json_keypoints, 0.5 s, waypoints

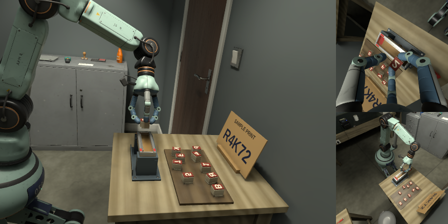R 420 -56 148, 5 -52 -85, -7 85 -52, 32, tips 0 -23 146, 21 12 147, -22 12 147. Base. Camera 385 -788 458, 14 93 -35, 99 -10 12
{"arm": {"points": [414.1, 5.8, 250.3, 421.8, -78.7, 161.4, 418.2, -34.0, 134.1], "thumb": [0.0, -23.1, 146.2], "index": [21.4, 12.4, 146.9], "middle": [-21.7, 12.1, 146.9]}, "base": [0.0, 0.0, 0.000]}

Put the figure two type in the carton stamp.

{"arm": {"points": [414.2, 11.6, 222.0, 422.5, -66.3, 129.2, 419.5, -34.5, 109.7], "thumb": [0.0, -23.3, 146.3], "index": [9.4, 10.4, 142.9], "middle": [-9.8, 10.3, 143.0]}, "base": [-0.4, 0.3, 0.000]}
